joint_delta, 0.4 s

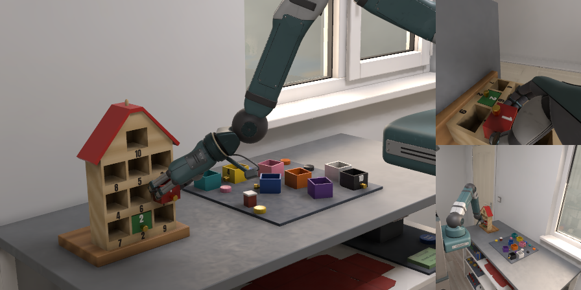R joints -47 50 107 -35 -65, 507 452 135, 76 2 -65, -6 100 -4, 47, tips 15 15 124, 21 77 125, 4 77 125. Torso joints 789. Base. Camera -755 1270 638, 77 -58 -26, -61 -79 -3

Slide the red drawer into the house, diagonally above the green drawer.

R503503495498499485t501513498i500491499m500494499 B500500500
